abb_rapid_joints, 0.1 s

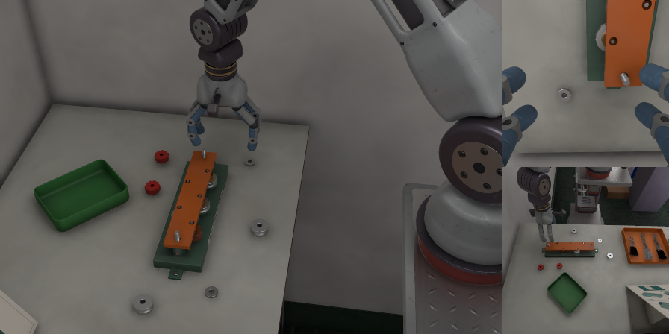R joints 32 40 111 0 29 -33, 666 -277 127, 0 0 -100, 100 1 0, 92, tips 19 -56 147, 18 52 147, -18 52 147, -18 -53 147. Torso joints 506. Base. Camera 441 735 972, 13 -73 -67, -99 -16 -2
MoveAbsJ [32.3,39.6,111.4,0.0,29.0,-32.6], vmax, fine, tool0;
g_MoveTo 91.7;
Set_thumb [18.7,-55.9,146.8];
Set_index [18.4,51.8,146.5];
Set_middle [-18.4,52.5,146.7];
Set_ring [-18.4,-52.6,146.7];
Set_torso [506.1];
Set_base [0.0,0.0,0.0];

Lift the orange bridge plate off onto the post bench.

MoveAbsJ [26.2,40.2,112.3,0.5,27.6,-27.0], vmax, fine, tool0;
g_MoveTo 75.4;
Set_thumb [18.7,-48.9,146.8];
Set_index [18.4,39.8,146.5];
Set_middle [-18.4,40.5,146.7];
Set_ring [-18.4,-40.6,146.7];
Set_base [0.1,0.0,0.0];
